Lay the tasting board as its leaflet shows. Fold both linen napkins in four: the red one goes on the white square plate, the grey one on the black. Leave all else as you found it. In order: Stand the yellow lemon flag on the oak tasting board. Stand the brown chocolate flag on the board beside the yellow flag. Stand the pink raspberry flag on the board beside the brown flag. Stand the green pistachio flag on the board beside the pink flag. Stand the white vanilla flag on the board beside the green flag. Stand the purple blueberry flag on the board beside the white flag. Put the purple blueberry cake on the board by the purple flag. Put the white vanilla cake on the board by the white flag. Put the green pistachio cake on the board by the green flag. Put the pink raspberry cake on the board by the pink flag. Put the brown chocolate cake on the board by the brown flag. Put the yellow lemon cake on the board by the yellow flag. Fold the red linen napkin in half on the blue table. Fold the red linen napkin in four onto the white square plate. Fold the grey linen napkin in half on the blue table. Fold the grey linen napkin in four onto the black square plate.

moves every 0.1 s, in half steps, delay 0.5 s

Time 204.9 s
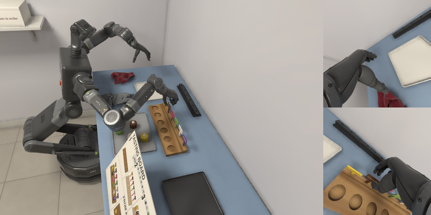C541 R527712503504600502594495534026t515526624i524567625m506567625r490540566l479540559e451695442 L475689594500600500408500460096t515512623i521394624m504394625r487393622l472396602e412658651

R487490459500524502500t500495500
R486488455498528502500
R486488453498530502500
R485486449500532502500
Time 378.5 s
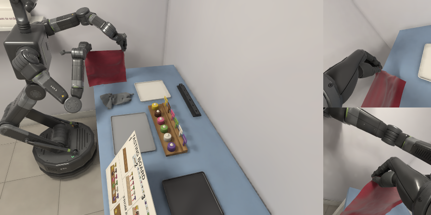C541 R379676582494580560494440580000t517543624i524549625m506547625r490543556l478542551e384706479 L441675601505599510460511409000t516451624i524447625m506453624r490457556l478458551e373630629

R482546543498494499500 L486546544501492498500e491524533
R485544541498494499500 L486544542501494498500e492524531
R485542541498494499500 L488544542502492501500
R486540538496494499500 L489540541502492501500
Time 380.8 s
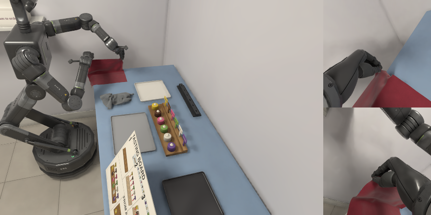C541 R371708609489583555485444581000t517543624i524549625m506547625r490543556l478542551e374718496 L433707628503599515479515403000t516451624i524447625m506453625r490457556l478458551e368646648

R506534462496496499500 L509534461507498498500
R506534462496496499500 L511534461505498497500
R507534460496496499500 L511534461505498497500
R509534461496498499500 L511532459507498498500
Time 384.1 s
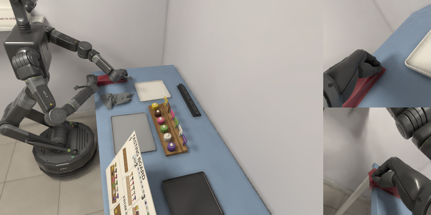C541 R382734574484582554476443579000t517543624i524549625m506547625r490543556l478542551e364714462 L443734595506592540487540409000t516452624i524447625m506453625r490457556l478458551e374676595

R494496498t501523488i496490495m499492493r500500502l500499501 L499492504t502478489i497510495m500508494r500501502l500501501
R494494498t499502497i499504499m500507498r500499503l501498505 L501492504t500501498i499498499m501493499r500501504l500501502
Rt498487500i500514500m500517500r500498508 L501494504t499516500i501490500m500484501r500503507l501502507
R496496501t497483501i500515500m500517501r500499505l500499503 Lt497521500i499490500m499483501r500502507
R498496499t498484501i499512500m500513501l500500502 L499496502t496522500i499492500m499482502
Rt500494501i499504500m500504501r500500502l500500502 L498496501t498509500i499497500m499494500l500500502
R499494498r500499503 L498492499500502500500t500501500m500500501r500500502
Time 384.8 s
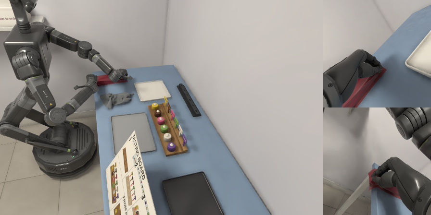C541 R382733574484582554476443579000t517544624i524551626m506548625r490542557l478541552e364714461 L443733595506591540487540409000t517452624i524445625m508452624r490458557l478459552e374676595

R500484494500506500500m500498500r500500502l500500502 L496482499500508500500
R501472490500512500500t500501500r500500501 L495468496500514500500e508494548
R502462486500516500500r500500501 L493458496500520500500e506494560
R500456484500516500500l501500501 L493454494500522500500e506488555
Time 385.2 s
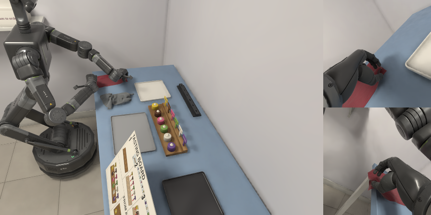C541 R381733573483582554476443579024t514527624i523566625m506567625r490541563l478539556e364714461 L444732595506591540487540409025t515473624i524434625m506433625r490460565l479460558e374676595

R500458484500516500500 L493454494500522500500
R502466486500514500500t500498500i501502500m500503500 L495460496500520500500t500503500i500497500m500496499
R508476488500512500500t500497500i501504500m500504500 L494472507501518498500
R512484487502512501500t500497500i500503500 L493484517502516499500i500497500m500497500
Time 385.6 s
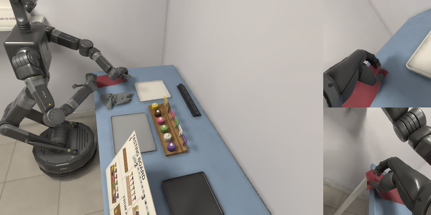C541 R382729572486582555480443580023t515528625i523566625m506565626r490541566l478539559e364712459 L443728594509591540481541411023t515472624i523434625m507435626r490460566l479460559e375675600

R516490486502516499500 L492490523502516499500
R519488484502518499500 L493488527505518497500
R521488485502518499500 L492486531505522495500
R523486485504520499500 L490486530505524495500
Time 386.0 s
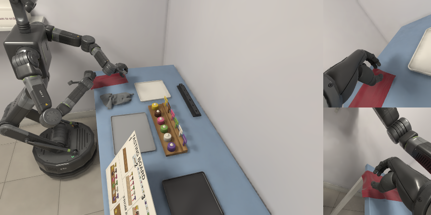C541 R383721568492582556489443582025t515527625i524567625m506567625r490540566l479539559e363708453 L443720593515591538467541415026t515474624i523433625m507433625r490460566l479460559e377672611

R525486484504522499500 L489486534505526495500
R525486486504524499500 L486486536505526495500
R526486488504524499500 L486484538506528493500e481476569
R527486493506526500500 L484486537508530494500e477472568
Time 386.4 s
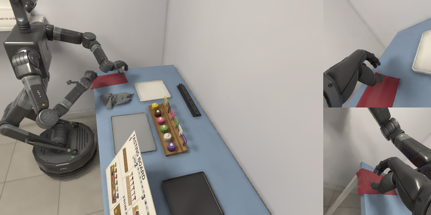C541 R387719565499582558498442582030t515525625i523569625m506569626r490540566l479539559e360706448 L442717597521590539458544421029t515475624i523431625m507431625r490460566l479460559e376670621

R527488501504526499500 L482488536507530496500
R525490507504526499500 L479488538505530495500
R525492513502524499500 L477488537506530493500
R526492518503524497500 L475490537504534493500
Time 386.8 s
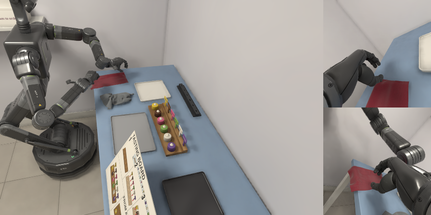C541 R393717562509580560511439579030t515525625i523569625m506569626r490540566l479539559e357704445 L440715604532587537445549432029t515475624i523431625m507431625r490460566l479460559e373667634

R525492521503524497500 L475492532504534493500e452476570
R523494523503524497500 L472492534502534492500e446476568
R522494525503522497500 L473494530502532492500e446480562
R522496527502520499500 L473494530502532492500
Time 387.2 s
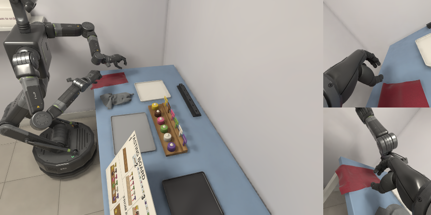C541 R399715562520577560525437573030t515525625i523569625m506569626r490540566l479539559e352708446 L437712611543584533434554448029t515475624i523431625m507431625r490460566l479460559e368662648

R520496526502520499500 L477496525502528492500
R518496526502518499500 L479494523502526494500
R515496523502516499500 L480496519501522496500
R512496518502512499500 L483496516503520497500
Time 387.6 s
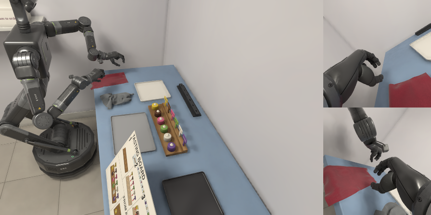C541 R405713566531576558535434567030t515524625i523569625m506569626r490540566l479539559e346719458 L432711618554581524427559466029t515475624i523431625m507431625r490460566l479460559e358657663

R508498510501508498500 L490498508
L497498503501504498500
hold
hold
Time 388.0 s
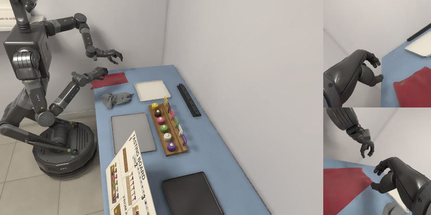C541 R410713571539574555543433560030t515524625i523569625m506569626r490540566l479539559e341728472 L428710623562577514425563482029t515475624i523431625m507431625r490460566l479460559e346655674

hold
hold
hold
R500500500
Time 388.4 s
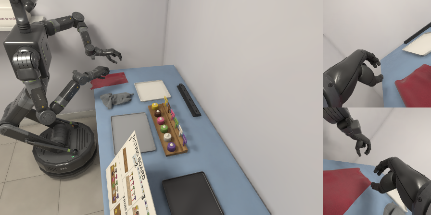C541 R411713573542574553546432558030t515524625i523569625m506569626r490540566l479539559e339731479 L426710624564576510425565488029t515475624i523431625m507431625r490460566l479460559e340655678

hold
R500498500
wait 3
B497500500
B494499500
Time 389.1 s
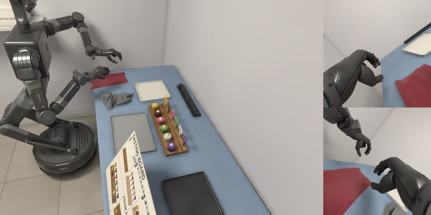C541 R411713573542574553546432558030t515524625i523569625m506569626r490540566l479539559e339731479 L426710624564576510425565488029t515475624i523431625m507431625r490460566l479460559e340655678

L498498499 B492498500
B491498500
B492499500
B494499500
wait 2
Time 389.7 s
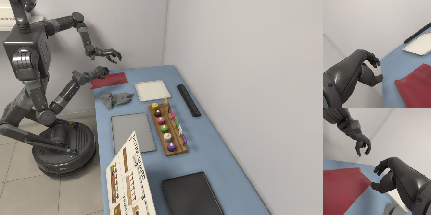C541 R410713573542574553546432558030t515524625i523569625m506569626r490540566l479539559e338731479 L425710624564576510424564488029t515475624i523431625m507431625r490460566l479460559e339655677

hold
hold
hold
hold
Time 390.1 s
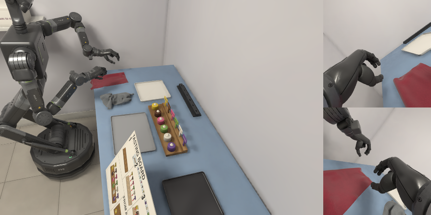C541 R407712571542574553545432558030t515524625i523569625m506569626r490540566l479539559e335731477 L422710622564576510425565488029t515475624i523431625m507431625r490460566l479460559e336655676

hold
hold
hold
hold
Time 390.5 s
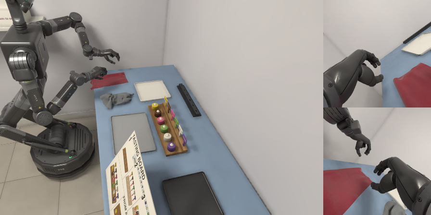C541 R407713572542574553546432558030t515524625i523569625m506569626r490540566l479539559e335731477 L422710623564576510425564488029t515475624i523431625m507431625r490460566l479460559e336655676

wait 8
E503500
E518497
E543492
E576486
E607481
E633476
E651473
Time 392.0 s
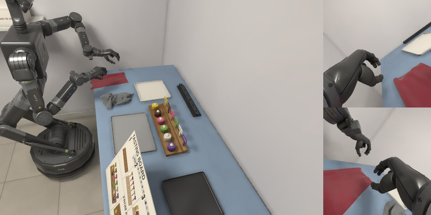C541 R407713572542574553546432558030t515524625i523569625m506569626r490540566l479539559e335731477 L422710623564576510425565488029t515475624i523431625m507431625r490460566l479460559e336655676

E661471
E662471
E654472
E636476
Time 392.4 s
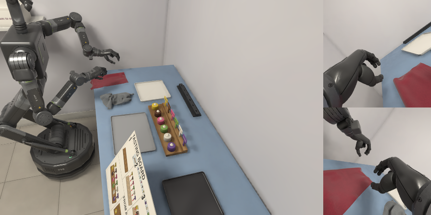C541 R407713571542574553546432558030t515524625i523569625m506569626r490540566l479539559e335731477 L422710622564576510425565488029t515475624i523431625m507431625r490460566l479460559e336655676

E610480
E578486
hold
hold
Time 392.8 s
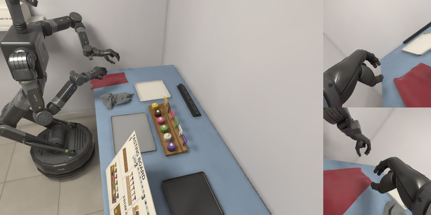C541 R407713572542574553546432558030t515524625i523569625m506569626r490540566l479539559e335731477 L422710623564576510425565488029t515475624i523431625m507431625r490460566l479460559e336655676

hold
hold
hold
hold
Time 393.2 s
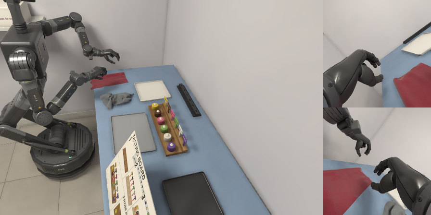C541 R407713572542574553545432558030t515524625i523569625m506569626r490540566l479539559e335731477 L422710623564576510425565488029t515475624i523431625m507431625r490460566l479460559e336655676

hold
E497501
E482504
E455510
E422517
